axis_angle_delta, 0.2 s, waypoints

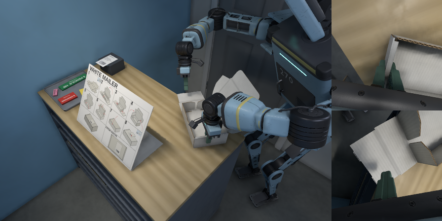R 525 -256 62, 3 37 -93, 35 87 36, 0. L 541 88 48, 0 0 -100, -8 -100 0, 9. Base. Camera 863 635 836, -17 -69 -71, -97 26 -2

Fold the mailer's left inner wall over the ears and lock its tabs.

right position: -0.2 -2.3 -2.2; rotation: 0.21 -0.37 0.90 9.4
left position: 0.0 0.0 0.0; rotation: 0.87 0.38 0.32 0.2; gripper: 0.0
base: 0.0 0.0 0.0
